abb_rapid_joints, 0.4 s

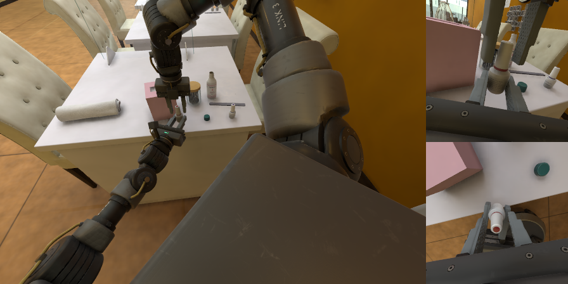R joints -49 141 34 107 -55 22 16, 506 -373 109, 0 1 -100, -73 -69 0, 38. L joints 50 -18 -85 60 9 -3 -132, 507 -375 63, 34 -94 0, -94 -34 0, 28. Torso joints 596. Camera 97 -61 526, 38 -50 -78, -79 -61 0
T_ROB_R: MoveAbsJ [-49.2,140.9,34.1,107.3,-55.1,21.7,16.2], vmax, fine, tool0;
T_ROB_R: g_MoveTo 38.3;
T_ROB_L: MoveAbsJ [50.0,-18.0,-84.9,59.9,8.7,-2.8,-131.7], vmax, fine, tool0;
T_ROB_L: g_MoveTo 27.8;
Set_torso [596.2];

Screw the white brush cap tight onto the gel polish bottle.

T_ROB_R: MoveAbsJ [-48.4,141.9,32.3,107.6,-53.3,21.9,-9.4], vmax, fine, tool0;
T_ROB_R: g_MoveTo 0.3;
T_ROB_L: MoveAbsJ [49.9,-18.0,-85.0,59.8,8.7,-2.7,-131.7], vmax, fine, tool0;
T_ROB_L: g_MoveTo 0.0;
